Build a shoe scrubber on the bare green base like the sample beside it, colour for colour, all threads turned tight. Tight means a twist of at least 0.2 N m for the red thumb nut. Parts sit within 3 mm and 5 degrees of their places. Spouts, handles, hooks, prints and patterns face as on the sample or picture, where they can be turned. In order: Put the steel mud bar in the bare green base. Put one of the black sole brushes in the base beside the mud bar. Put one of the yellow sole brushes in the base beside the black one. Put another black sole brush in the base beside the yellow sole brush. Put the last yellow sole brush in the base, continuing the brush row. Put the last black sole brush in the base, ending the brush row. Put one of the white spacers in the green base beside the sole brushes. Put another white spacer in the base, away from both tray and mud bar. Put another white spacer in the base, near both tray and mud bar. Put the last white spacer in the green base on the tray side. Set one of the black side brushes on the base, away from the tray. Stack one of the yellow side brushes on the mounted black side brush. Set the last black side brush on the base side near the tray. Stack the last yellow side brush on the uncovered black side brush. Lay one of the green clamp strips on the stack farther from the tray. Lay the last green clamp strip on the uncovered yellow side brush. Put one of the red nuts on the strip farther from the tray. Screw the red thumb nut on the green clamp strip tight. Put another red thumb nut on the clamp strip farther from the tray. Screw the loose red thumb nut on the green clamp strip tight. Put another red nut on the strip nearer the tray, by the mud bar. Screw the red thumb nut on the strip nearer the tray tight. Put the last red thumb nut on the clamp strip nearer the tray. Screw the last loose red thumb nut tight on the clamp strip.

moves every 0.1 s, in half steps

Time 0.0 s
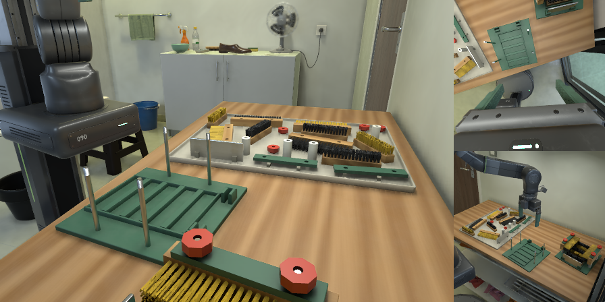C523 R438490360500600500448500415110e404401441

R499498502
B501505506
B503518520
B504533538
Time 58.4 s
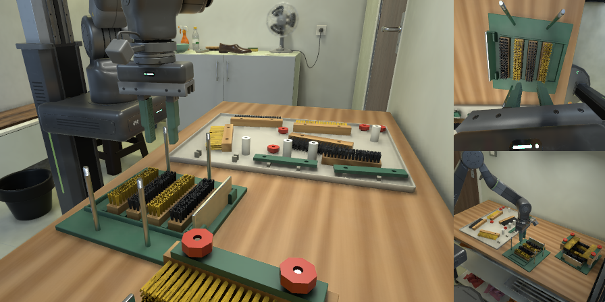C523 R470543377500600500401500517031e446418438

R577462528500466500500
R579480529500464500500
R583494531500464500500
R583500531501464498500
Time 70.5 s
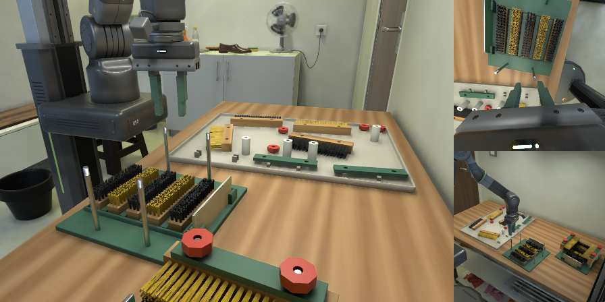C523 R469537394499600500401499512034e442411451

R576516567501474498500
R575526565501474498500
R575536562500474500500
R572540563500474500500
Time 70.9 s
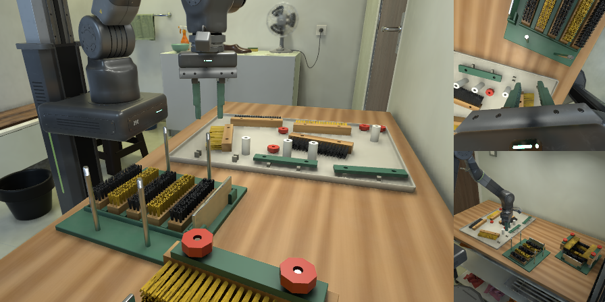C523 R488544410499600499401499490034e452413456

R570542562501474498500
R569540560501476498500
R561536553501478498500
R549532546501482498500
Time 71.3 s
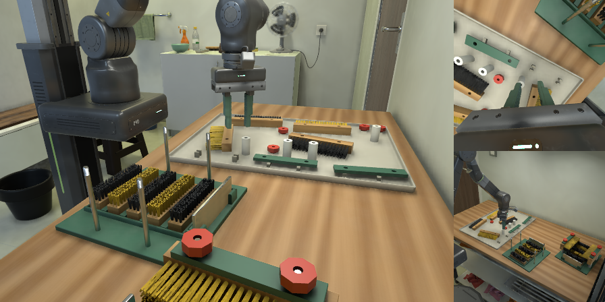C523 R503553422500600500404500472034e464418460

R534524532501488498500
R518516518500494500500
R506506507500498500500
R501500503
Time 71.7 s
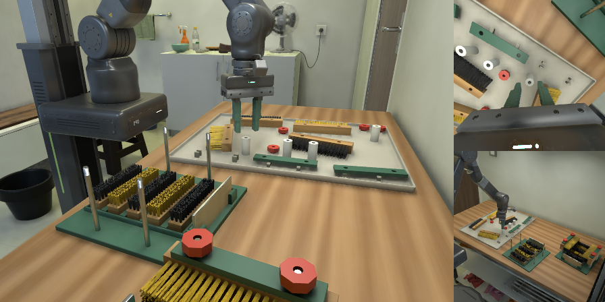C523 R507556426499600500405499468034e469421462

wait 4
R498500499
hold
hold
hold
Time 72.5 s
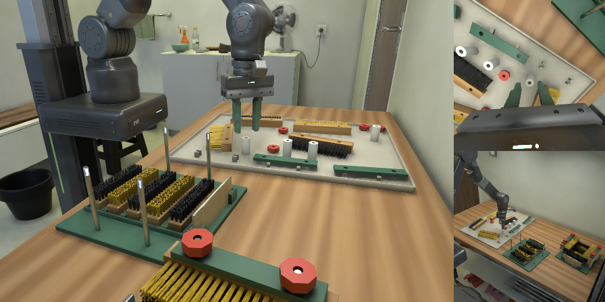C523 R507556426500600500405500468034e469421461

R497506501
R497514501
R497522501
R497526501
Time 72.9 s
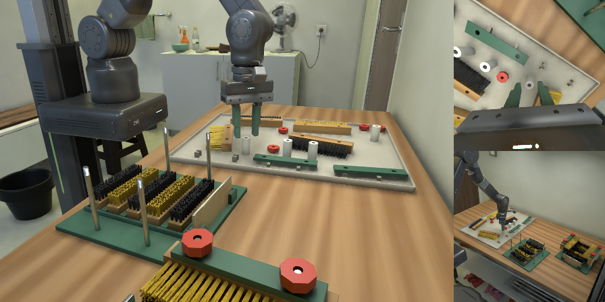C523 R506560426500600500405500468034e471422460

R497524501
R499516502
R499508502
hold
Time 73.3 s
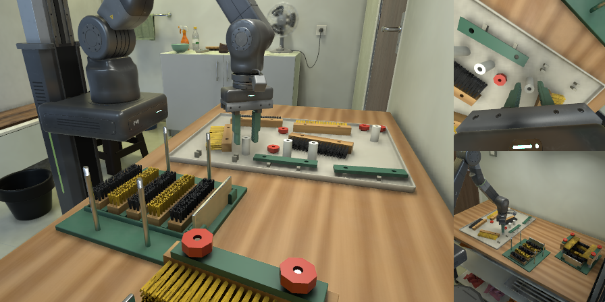C523 R506564426500600500405500468034e474425459

hold
R497498501500498500477
hold
hold
hold
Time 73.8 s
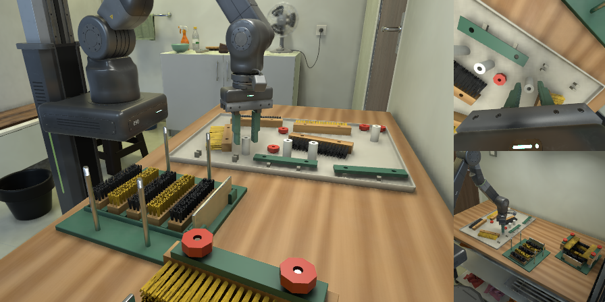C523 R506564426500600500406500467034e473425459

hold
hold
hold
hold
R500490500
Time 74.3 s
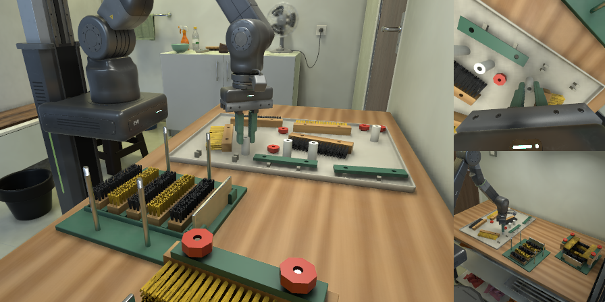C523 R506563426500600500406499467018e473425459

R500476500
R496456494
R490442484
R480440462
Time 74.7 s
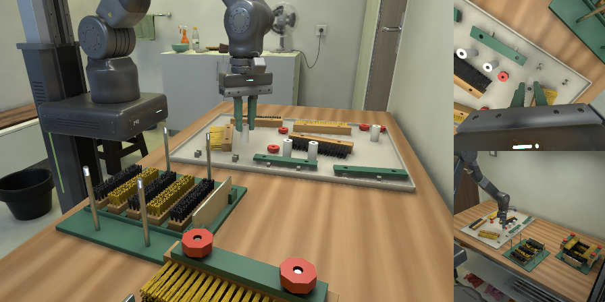C523 R505553423500600500406500467018e468420461

R471442440
R466442426
R465442424
R465442424
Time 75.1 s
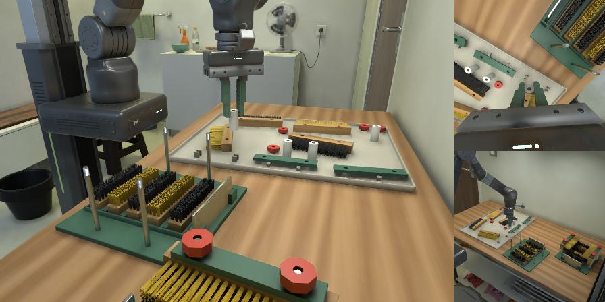C523 R498541406500600500406500467018e458415456

R465444424
R464448423
R461456419
R461474415
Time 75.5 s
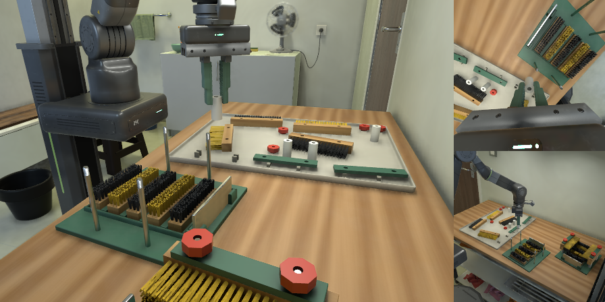C523 R490530388500600500406500467018e451414451

R458490411
R457498409
R457498409
R459498410
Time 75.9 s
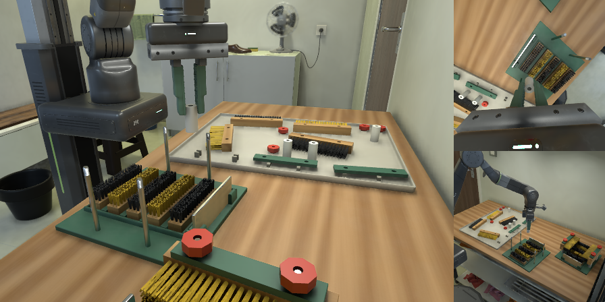C523 R481530368500600500406500467018e448419439

R459500410
R459500410
R460498412
R464498423
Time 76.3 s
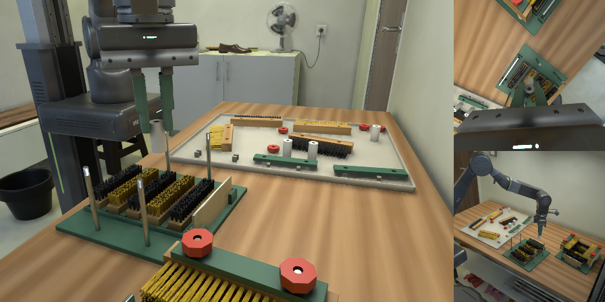C523 R472530348500600500405500467018e446426427

R470502437
R480508459
R487512481
R494506495
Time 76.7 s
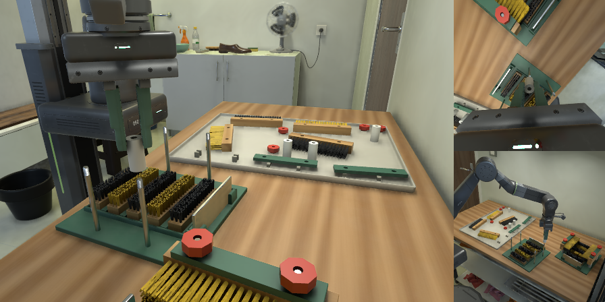C523 R468532340500600500406500467018e445432420

hold
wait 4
R500498504
hold
hold
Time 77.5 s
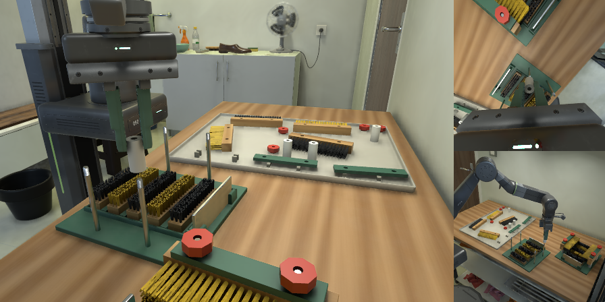C523 R468532340500600500406500467018e445432420

hold
R499506502
R499516502
R499518502
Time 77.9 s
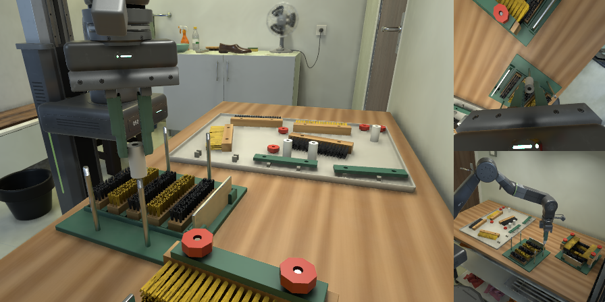C523 R468534340500600500406500467018e445433419

R498514504
R498512504
R499512502
R499512502
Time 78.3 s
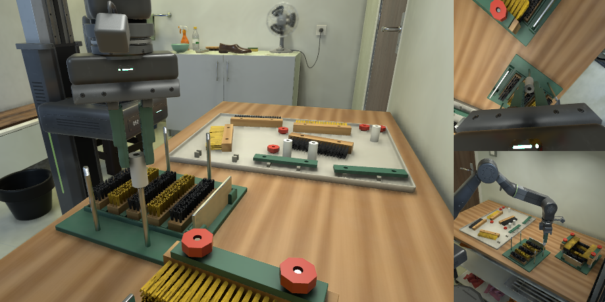C523 R468538340500600500406500467018e446434418

R498512504
R498508504
R499506502
hold
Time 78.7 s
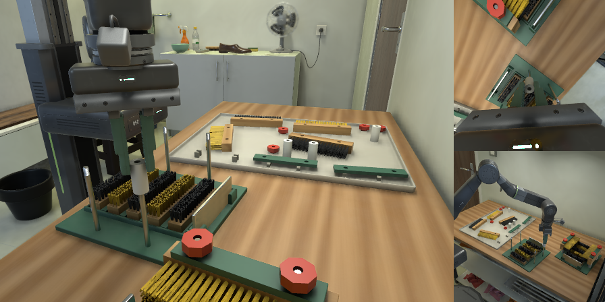C523 R468540340500600500406500467018e446435417

hold
hold
R499508502
R499520502
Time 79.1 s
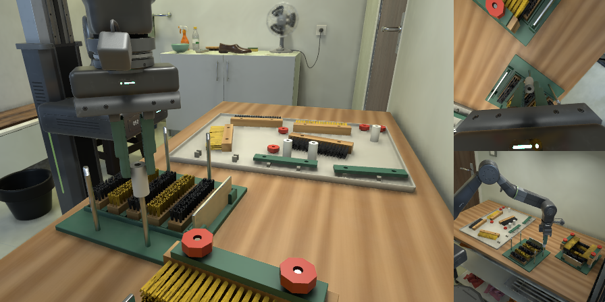C523 R468542340500600500406500467018e447435417

R499536502
R498548504
R498556504
R499554502
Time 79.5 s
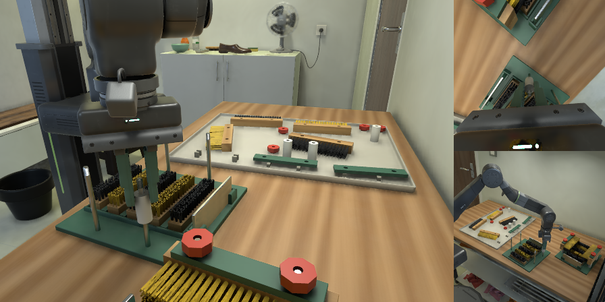C523 R468553340500600500406500467018e448440414

R499548502
R499542502
R498530504
R499518502
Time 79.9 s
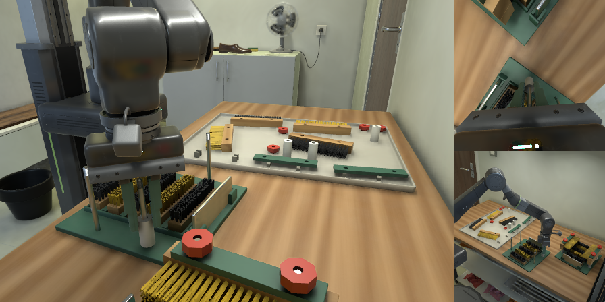C523 R468562340500600500406500467018e450445411

R499508502
hold
hold
R497498501500500500511
hold
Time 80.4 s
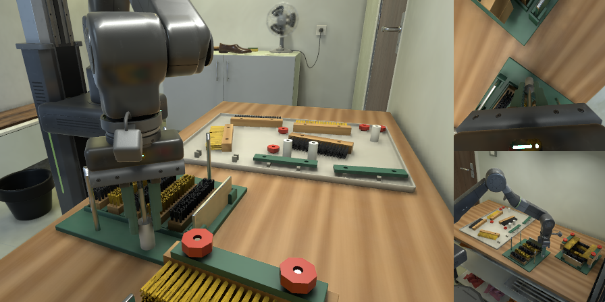C523 R468562340499600500406500467018e450446410

hold
hold
hold
hold
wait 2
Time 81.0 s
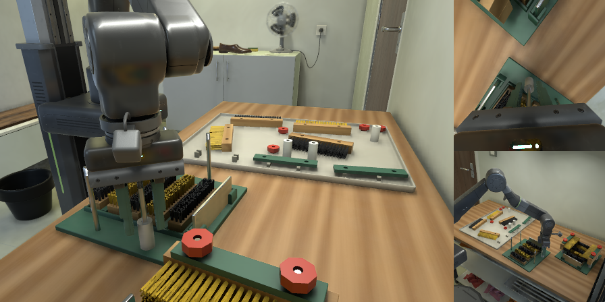C523 R468562340499600500406500467029e450446410

R501488503
R501472503
R499450502
R496432503
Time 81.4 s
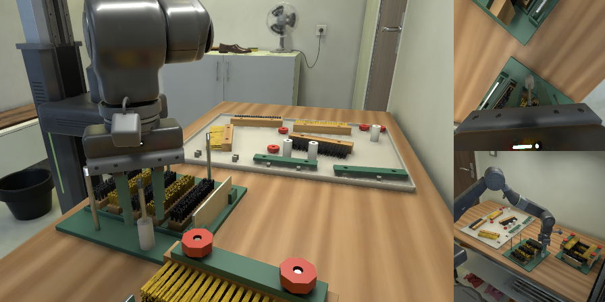C523 R468558340499600500406500467029e449443412

R499414502
R502412505
R516432518500498500500
R530460534500496500504
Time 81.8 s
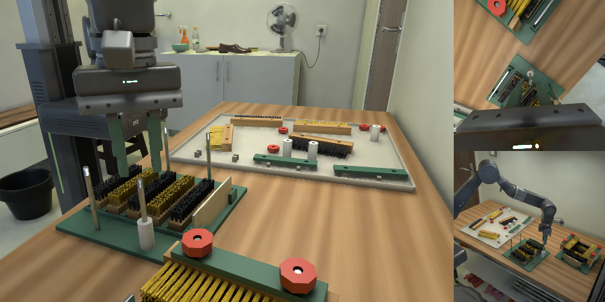C523 R470540341500600500406500467029e447434418

R550484553500494500500
R565498569501492498500
R570508576501490498500
R572516576500490500500
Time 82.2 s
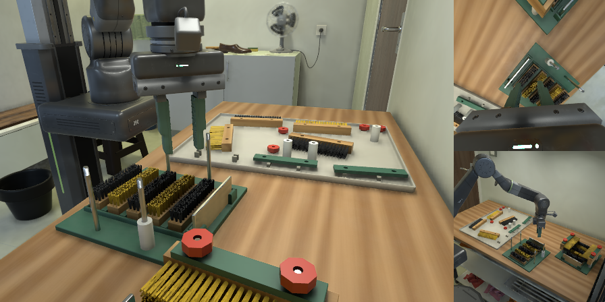C523 R483539355500600500408500461033e452430427

R572518576500490500500
R572518576500490500500
R570516576500492500500
R570516576500492500500
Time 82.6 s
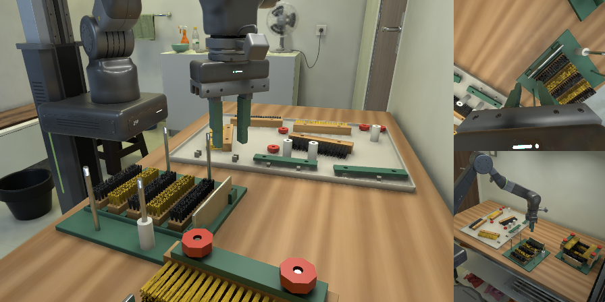C523 R499543371499600500411499455033e461429435

R570516576501490498500
R572518576501490498500
R572518576500490500500
R572518576500490500500
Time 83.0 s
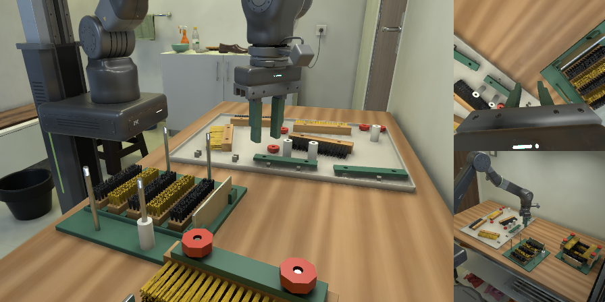C523 R513547386500600500414500449033e470430443

R570516576501490498500
R570516576501490498500
R570518576500490500500
R569518573500492500500
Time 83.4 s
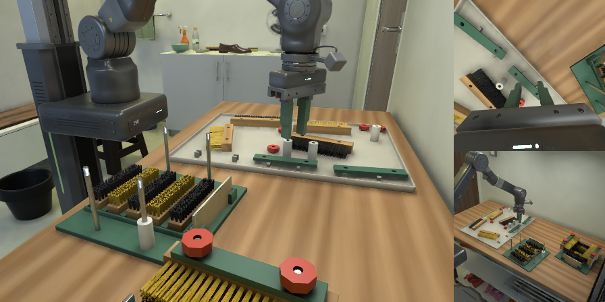C523 R532552404499600500419499442033e479433451

R562516565501492498500
R551514555501492498500
R535512539
R518510522500498500500
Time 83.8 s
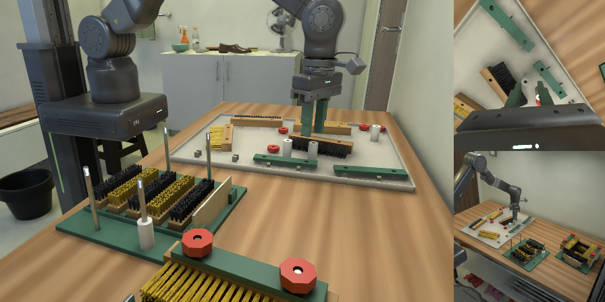C523 R543555416500600500422500438033e485437458

R507504508
R501500503
hold
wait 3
R498498499
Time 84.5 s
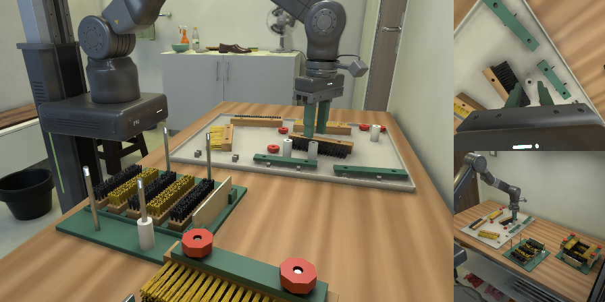C523 R544556417500600500422500437033e486438458

hold
R498498499
hold
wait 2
R499506502
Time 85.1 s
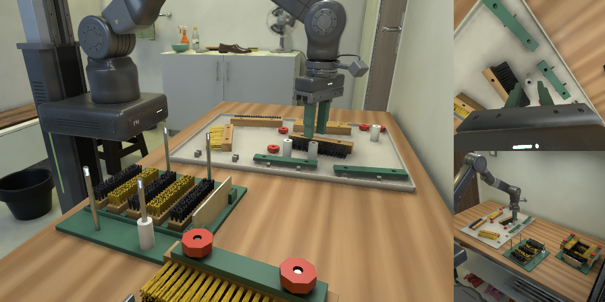C523 R544556417500600500422500437033e486438458

R499516502
R499526502
R499530502
R497524501
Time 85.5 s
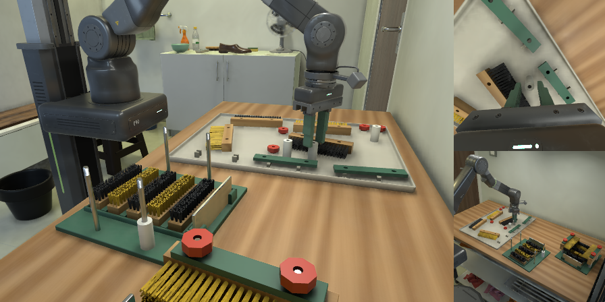C523 R544562417500600500422500437033e488441457

R497516501
hold
R500502500
R500498500500500500478
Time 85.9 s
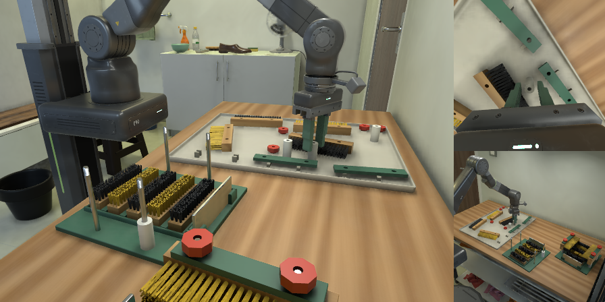C523 R544564417500600500422500437033e489442457

hold
hold
hold
hold
hold
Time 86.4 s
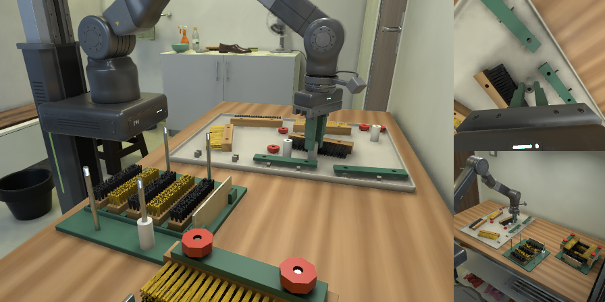C523 R544564417500600500422500437019e489442457

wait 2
R497490501
R497476501
R493456497
R485442490
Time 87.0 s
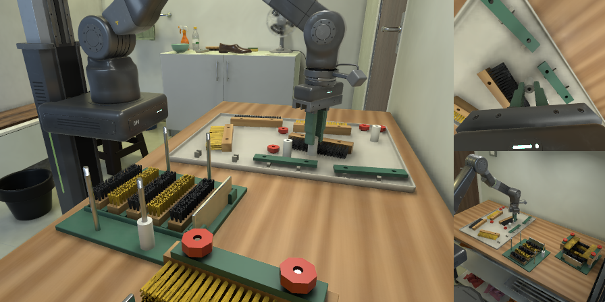C523 R544560417500600500422500437019e487439457

R463438476
R441442461
R428450450
R424458446
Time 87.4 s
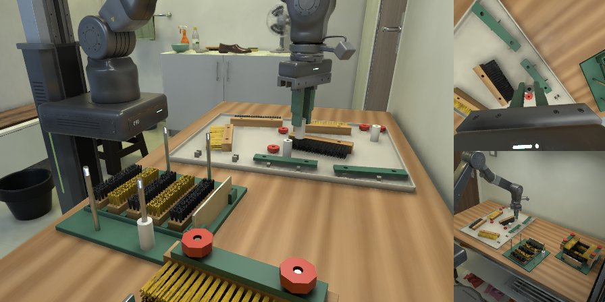C523 R533546409500600500422500437019e477430455

R421464447500500500500
R421464447
R419464446
R419464446
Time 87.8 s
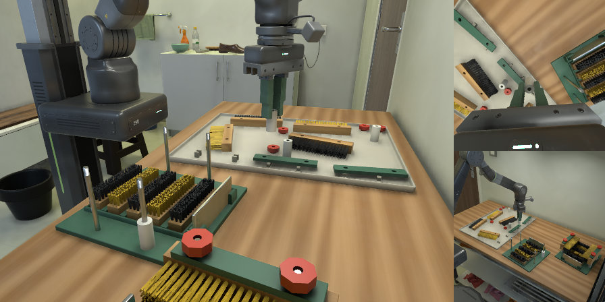C523 R515539396500600500422501437019e466423450

R421466447
R421466447
R420470444
R418478445
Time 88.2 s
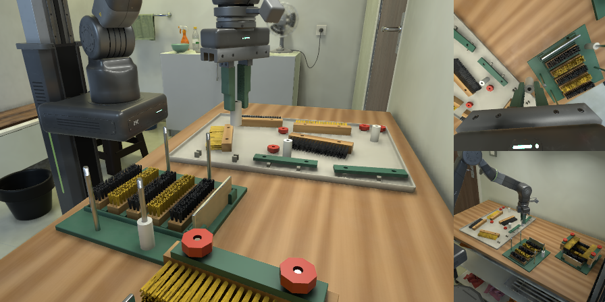C523 R498532384500600501422501437019e455419446

R418488445
R416496444
R417500443
R417500443
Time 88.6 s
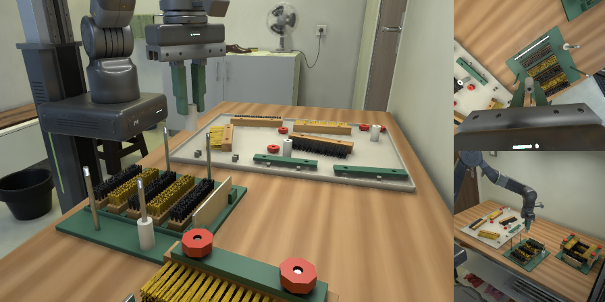C523 R479530371500600501422501437019e447418439

R416498444
R416498444
R416498444
R418498445
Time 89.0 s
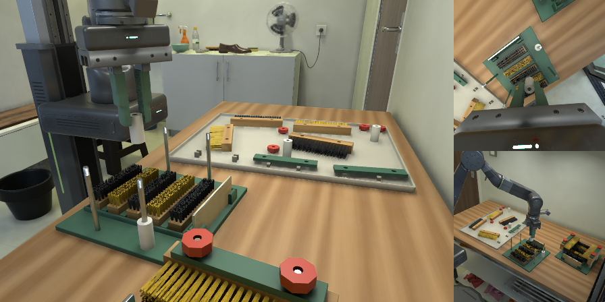C523 R463531360500600501422501437019e439420432

R428500452
R441504461
R463506476
R479510488
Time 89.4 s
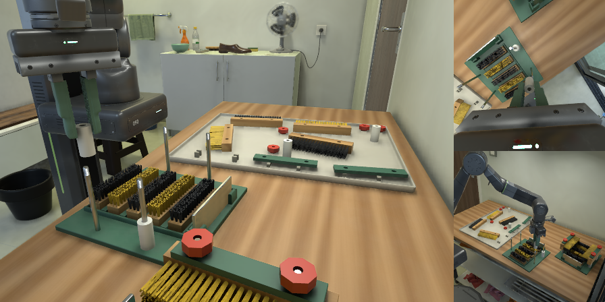C523 R448532349500600501422501437019e434422426

hold
R497502501
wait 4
R501498503
hold
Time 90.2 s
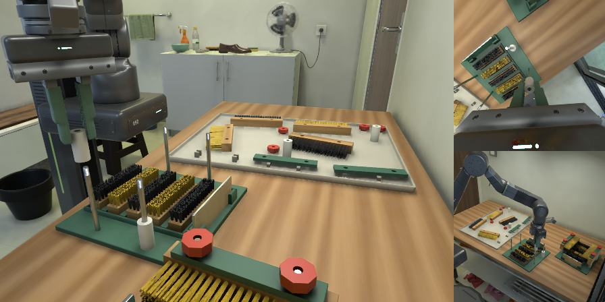C523 R447533348500600500422500437019e434423425

R500498504
hold
hold
hold
R499506502
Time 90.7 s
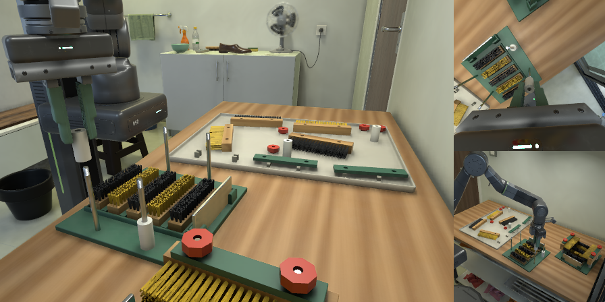C523 R447533349500600500422500437019e434423425

R499512502
R499514502
R499514502
R498514504
